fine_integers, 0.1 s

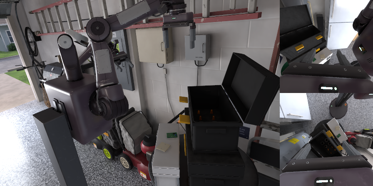R 358 -363 1620, 0 0 -100, 0 100 0, 110. L 397 32 1479, -14 -84 -52, -98 19 -4, 72. Camera -305 -782 1749, 64 66 -38, 68 -73 -12
35784,-36286,162041,0,-31392,17,11000,39746,3187,147852,14110,-17477,8362,7200

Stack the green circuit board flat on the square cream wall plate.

35716,-36266,162066,0,-31406,10,11000,41367,974,143142,15339,-17107,8229,7200
